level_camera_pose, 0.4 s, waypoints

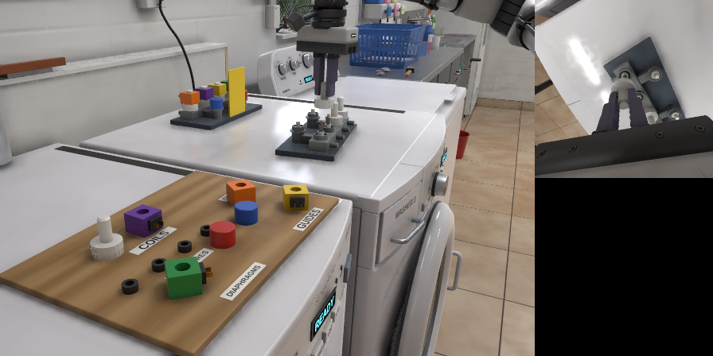R 115 179 950, 0 100 0, -79 0 61, 15. Base. Camera 317, 0 36 93, 100 0 0
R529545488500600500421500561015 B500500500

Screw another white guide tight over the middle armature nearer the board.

R533546502501600500408501538007
